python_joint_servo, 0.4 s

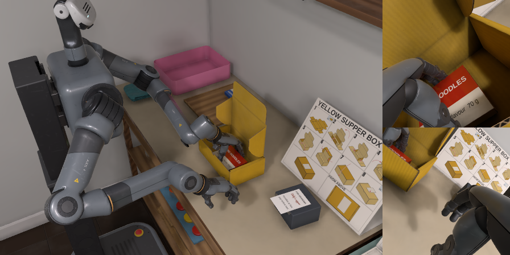R joints -53 42 12 139 30 -40 16, 341 -403 95, 13 -1 -99, 99 -1 13, 52, tips 17 12 123, 27 81 125, 6 81 124, -16 81 120. L joints 58 5 -87 76 20 -76 98, 519 -171 28, 0 0 -100, -100 -2 0, 92, tips 17 7 124, 29 -102 125, 6 -101 125, -17 -101 121. Torso joints 704. Base. Camera -108 -1217 1123, 32 73 -61, 89 -45 -6
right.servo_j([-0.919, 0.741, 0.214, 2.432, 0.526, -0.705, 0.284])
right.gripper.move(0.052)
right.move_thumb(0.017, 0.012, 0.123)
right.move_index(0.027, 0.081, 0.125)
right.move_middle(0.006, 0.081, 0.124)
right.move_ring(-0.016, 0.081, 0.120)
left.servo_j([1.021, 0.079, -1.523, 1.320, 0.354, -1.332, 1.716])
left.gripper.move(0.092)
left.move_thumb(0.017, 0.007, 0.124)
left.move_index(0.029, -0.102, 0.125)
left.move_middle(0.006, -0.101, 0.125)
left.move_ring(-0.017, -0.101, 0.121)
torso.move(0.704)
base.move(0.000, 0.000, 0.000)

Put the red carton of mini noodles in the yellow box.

right.gripper.move(0.053)
right.move_index(0.027, 0.080, 0.125)
right.move_ring(-0.016, 0.082, 0.121)
left.servo_j([1.020, 0.079, -1.525, 1.320, 0.350, -1.332, 1.719])
left.move_thumb(0.017, 0.008, 0.124)
left.move_index(0.029, -0.103, 0.125)
left.move_middle(0.006, -0.102, 0.125)
left.move_ring(-0.017, -0.102, 0.121)
